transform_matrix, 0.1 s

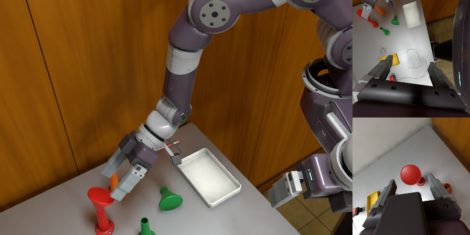R 538 -288 157, 77 18 -61, 0 -96 -29, 86. L 284 17 374, 2 -34 -94, -96 25 -11, 94. Camera 604 242 872, -28 -66 -70, -92 39 0
right matrix: 0.633 -0.002 0.774 0.538 -0.226 -0.957 0.182 -0.288 0.740 -0.291 -0.606 0.157; gripper: 0.086
left matrix: -0.273 -0.962 0.021 0.284 -0.905 0.249 -0.345 0.017 0.326 -0.113 -0.938 0.374; gripper: 0.094

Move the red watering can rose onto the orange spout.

right matrix: 0.631 -0.010 0.775 0.556 -0.231 -0.957 0.177 -0.283 0.740 -0.291 -0.606 0.143
left matrix: -0.273 -0.962 0.021 0.284 -0.905 0.249 -0.346 0.017 0.327 -0.113 -0.938 0.374
